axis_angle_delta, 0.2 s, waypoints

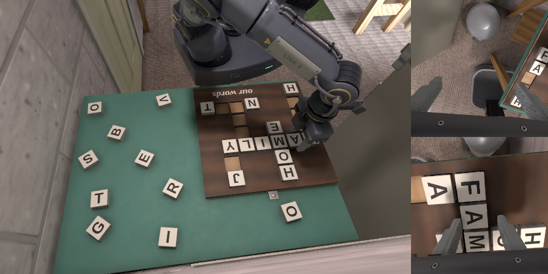R 516 -65 55, 0 0 -100, 96 -26 0, 53. L 500 201 245, 0 0 -100, 0 -100 0, 110. Base. Camera 697 -434 615, -44 20 -88, 38 92 1

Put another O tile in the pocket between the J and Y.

right position: 3.5 -2.3 1.1; rotation: 0.22 0.16 0.96 1.9
left position: 0.0 0.0 0.0
base: 0.0 0.0 0.0
